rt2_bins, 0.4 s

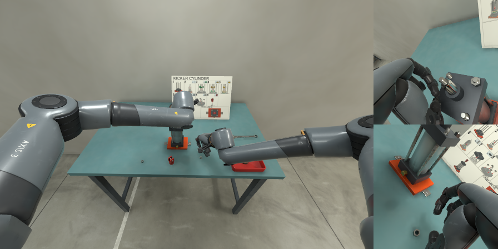R 565 -84 66, -1 0 -100, 94 33 0, 16, tips 17 24 108, 26 69 109, 6 43 75, -13 40 66. L 637 84 168, 1 0 -100, -62 -79 -1, 1, tips 16 -33 108, 25 -56 109, 6 -45 63, -14 -43 56. Base. Head 0 42. Camera 134 0 634, 74 0 -67, 0 -100 0

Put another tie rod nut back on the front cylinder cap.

0 128 128 128 128 128 128 213 128 128 128 128 128 128 128 128 128 128 128 128 126 128 127 128 128 128 237 128 131 128 128 125 128 128 128 128 128 128 128 128 128 128 128 128
